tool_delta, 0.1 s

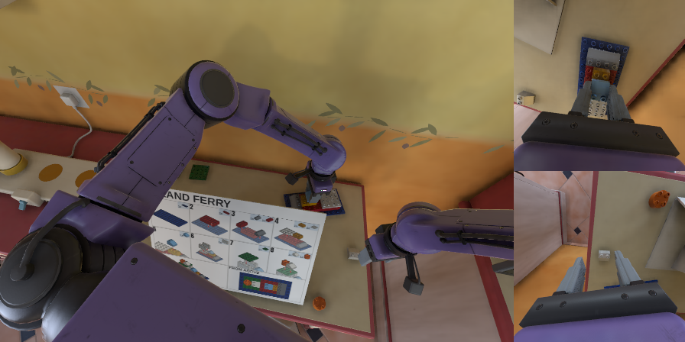R 302 626 163, 0 100 0, -99 0 -12, 55. L 176 666 369, 0 100 0, -12 0 99, 31. Base. Camera 738, 0 82 57, 100 0 0

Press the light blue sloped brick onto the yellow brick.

R500500500 L497500502500500500489
